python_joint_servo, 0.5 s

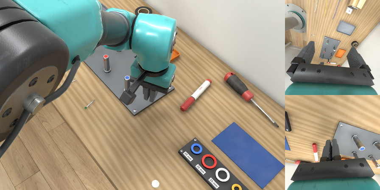R joints -19 54 86 -26 49 8, 699 -59 74, 0 0 -100, -48 88 0, 4. L joints -2 32 79 -22 72 -71, 674 358 296, 0 1 -100, 99 17 0, 94. Camera 408 -373 645, 38 45 -81, 79 -61 2
right.servo_j([-0.323, 0.950, 1.504, -0.448, 0.855, 0.146])
right.gripper.move(0.004)
left.servo_j([-0.033, 0.557, 1.371, -0.376, 1.251, -1.245])
left.gripper.move(0.094)

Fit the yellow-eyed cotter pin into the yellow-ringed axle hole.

right.servo_j([-0.322, 0.964, 1.479, -0.446, 0.863, 0.143])
right.gripper.move(0.001)
